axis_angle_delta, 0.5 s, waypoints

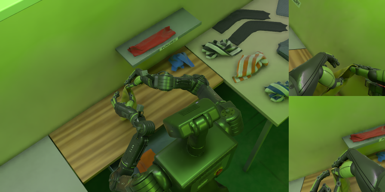R 487 -19 1143, 37 66 -65, 87 -50 -1, 0, tips 13 37 126, 24 49 125, 7 51 127, -10 43 56, -22 42 51. L 484 11 1088, 77 -61 -21, -62 -78 0, 40, tips 15 -19 124, 24 -74 125, 6 -75 125, -10 -40 66, -21 -39 59. Base. Camera -325 439 2433, 46 -31 -83, -62 -79 -5

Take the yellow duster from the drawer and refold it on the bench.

right position: 0.0 0.0 0.0; thumb: 0.4 2.1 -0.7; index: -0.2 -0.8 -0.3; middle: -0.2 -1.0 -0.5; ring: -0.1 0.0 0.0; little: 0.0 0.0 0.0
left position: -1.3 1.3 -10.1; gripper: 4.0; thumb: 0.0 0.0 0.0; index: 0.0 0.0 0.0; middle: 0.0 0.0 0.0; ring: 0.0 0.0 0.0; little: 0.0 0.0 -0.1
base: 0.0 0.0 0.0
